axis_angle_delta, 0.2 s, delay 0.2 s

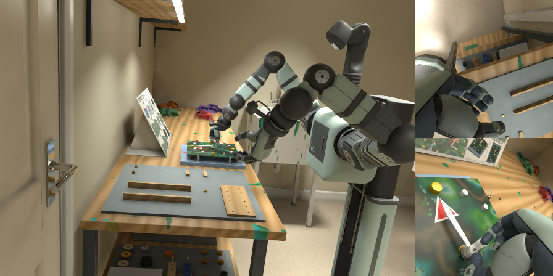R 464 -409 70, 2 -1 -100, 35 -94 2, 7, tips 14 24 91, 15 53 92, 5 37 62, -9 34 56. L 473 335 267, 56 -79 -24, 14 -19 97, 25, tips 12 -21 105, 18 -58 106, 4 -58 106, -10 -58 102. Base. Camera 622 1201 500, -8 -97 -24, -99 5 9

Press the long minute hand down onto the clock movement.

right position: -0.1 0.1 -0.3; rotation: 0.77 0.63 0.02 1.1; gripper: 0.1; thumb: 0.0 0.3 0.0; index: 0.1 -0.5 0.0; middle: 0.0 0.0 0.1; ring: 0.0 0.0 0.0
left position: 0.0 0.0 0.0; gripper: 2.5; thumb: 0.0 0.0 0.0; index: 0.0 0.0 0.0; middle: 0.0 0.0 0.0
base: 0.0 0.0 0.0
